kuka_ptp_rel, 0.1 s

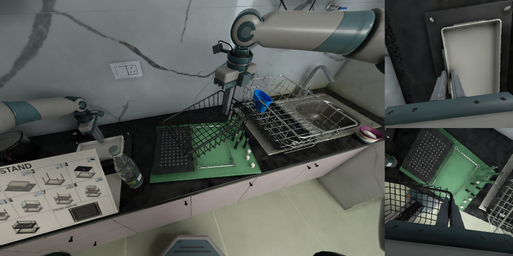R joints 111 33 -96 108 107 -89 42, 554 -132 1193, 1 1 -100, 53 -85 0, 5. L joints 89 53 -120 66 102 -62 -64, 659 540 885, 0 0 -100, -96 -27 0, 14. Torso joints 802. Base. Head 0 46. Camera 137 1 1528, 69 0 -72, 0 -100 0

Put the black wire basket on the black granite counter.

R: PTP_REL {A1 -0.22, A2 -1.08, A3 -0.37, A4 -0.42, A5 -0.36, A6 0.86, A7 4.44}
R: GRIP(0.0)
L: PTP_REL {A1 0.22, A2 0.10, A3 -0.01, A4 0.26, A5 -0.08, A6 -0.16, A7 0.16}
